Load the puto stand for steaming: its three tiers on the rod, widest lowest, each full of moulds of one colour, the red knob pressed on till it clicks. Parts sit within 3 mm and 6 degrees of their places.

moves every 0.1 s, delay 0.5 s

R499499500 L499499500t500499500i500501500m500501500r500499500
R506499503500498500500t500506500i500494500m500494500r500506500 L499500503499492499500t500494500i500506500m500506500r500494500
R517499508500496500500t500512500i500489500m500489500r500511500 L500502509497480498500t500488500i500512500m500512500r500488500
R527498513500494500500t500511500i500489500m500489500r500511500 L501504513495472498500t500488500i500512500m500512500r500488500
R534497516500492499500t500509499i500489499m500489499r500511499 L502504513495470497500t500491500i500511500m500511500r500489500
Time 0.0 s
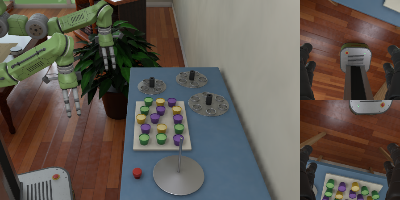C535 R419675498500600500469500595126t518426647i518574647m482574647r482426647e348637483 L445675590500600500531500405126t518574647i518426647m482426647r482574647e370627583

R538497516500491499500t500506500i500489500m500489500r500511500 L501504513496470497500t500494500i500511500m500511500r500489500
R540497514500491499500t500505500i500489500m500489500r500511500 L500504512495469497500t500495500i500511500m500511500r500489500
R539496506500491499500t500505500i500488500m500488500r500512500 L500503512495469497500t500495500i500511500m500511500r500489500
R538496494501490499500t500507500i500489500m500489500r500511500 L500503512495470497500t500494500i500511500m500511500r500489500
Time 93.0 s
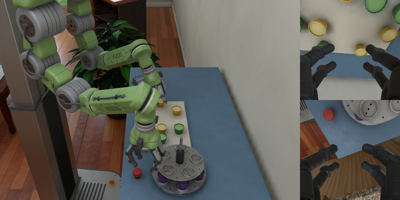C535 R496681429500600500595500469042t519471646i518529647m482529647r482471646e432642468 L510692537534594504488500599054t519535647i518465647m482466647r482534647e428662574

R522515545501484500500 L496503555501489499500
R524516544500484499500e514498508 L494503555501488499500e493501498
R524516543500484499500 L493504555501488500500
R524516543501484499500 L492504555501488500500
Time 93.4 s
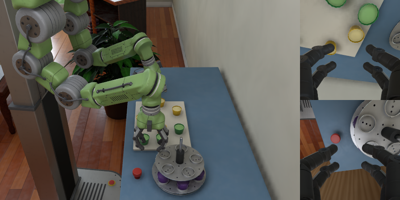C535 R501684452500600500600500493042t519471646i518529647m482529647r482471646e431645473 L510694561532594509471500596054t519535647i518465647m482466647r482534647e420662577

R525517544501483499500 L491503554501488500500
R525517544501483499500 L490503554501489500500
R524516543501484499500 L489503555501489500500
R523515543501484499500 L488504554501488500500
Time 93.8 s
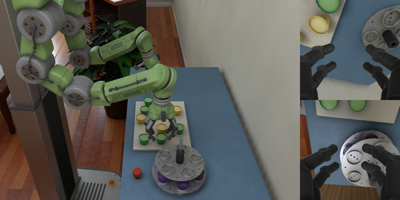C535 R511691471499600499598501518042t519471646i518529647m482529647r482471646e438645477 L508695585531594515455501589054t519535647i518465647m482466647r482534647e416662575

R521514542501485499500 L489503551501488500500
R516511534501488499500 L491502542501491500500
R510507523501492499500 L493501529501494500500
R504503511501496499500 L496500515
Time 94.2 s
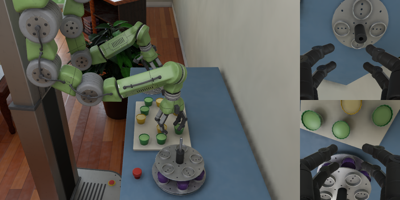C535 R521697488499600499592501540042t519471646i518529647m482529647r482471646e445646481 L504696606528594519443501582054t519535647i518465647m482466647r482534647e417662573

L498499504
hold
hold
hold
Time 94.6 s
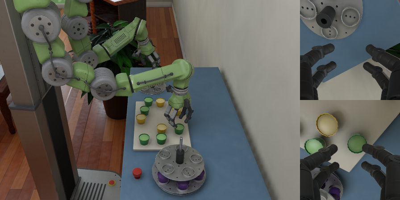C535 R530704506499600499581501559042t519471646i518529647m482529647r482471646e455645488 L500698627525594523431501572054t519535647i518465647m482466647r482534647e422663573

R500499499
L500500499
L500500498
hold
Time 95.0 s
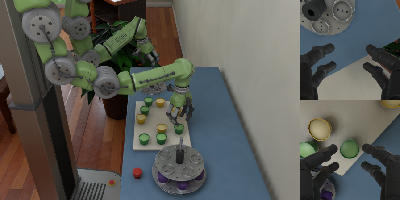C535 R531705509500600500579500561042t519471646i518529647m482529647r482471646e456644489 L499698631524594524429500570054t519535647i518465647m482466647r482534647e423663574

hold
hold
R499507499
R499515499
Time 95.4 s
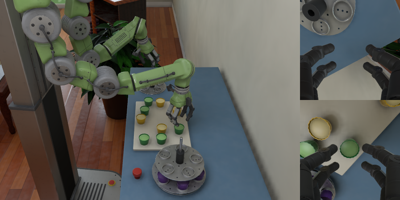C535 R531705509500600500579500561042t519471646i518529647m482529647r482471646e457644489 L499699631524594524429500570054t519535647i518465647m482466647r482534647e423663574

R499518499
R499518499
R499517500
R499514500
